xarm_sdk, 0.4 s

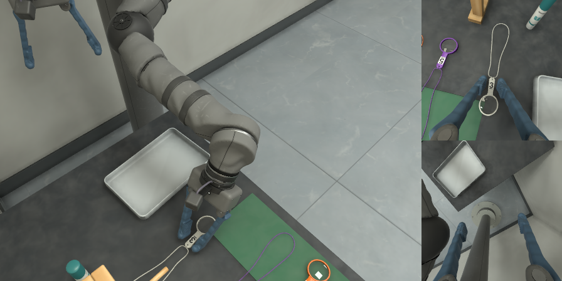R 416 0 265, 0 0 -100, 39 -92 0, 124. L 700 295 21, 39 -31 -87, -61 -79 0, 26. Camera 989 360 722, -62 -5 -78, -8 100 0
right.set_servo_cartesian([416.0, -0.2, 264.5, -179.9, 0.0, 22.9])
right.set_gripper_position(850)
left.set_servo_cartesian([699.6, 295.0, 21.0, 179.9, -30.0, -37.8])
left.set_gripper_position(175)

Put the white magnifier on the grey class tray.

right.set_servo_cartesian([416.0, -0.2, 264.6, -179.9, 0.0, 22.9])
left.set_servo_cartesian([699.9, 294.6, 16.5, 180.2, -30.3, -37.9])
left.set_gripper_position(107)
